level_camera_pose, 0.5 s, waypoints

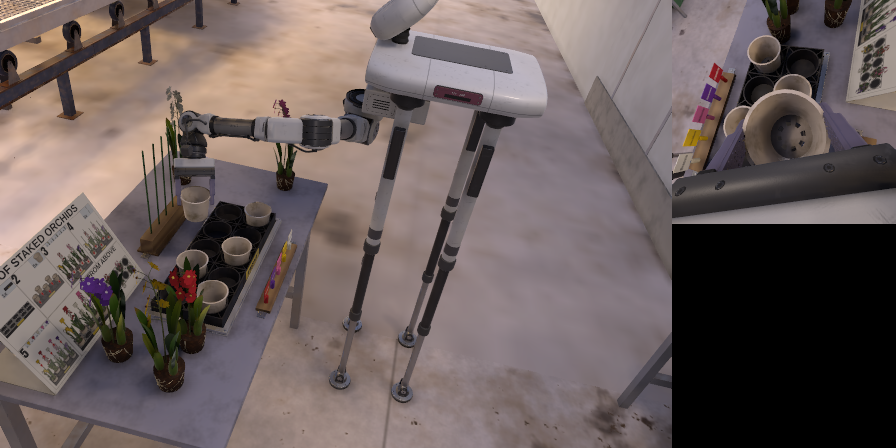R -291 886 1197, 14 76 -63, -98 0 -21, 79. Base. Camera 1107, 8 61 79, 99 -13 0
R427722549514576437402500479079 B500500500

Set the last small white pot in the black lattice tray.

R439748572521576439405500468078
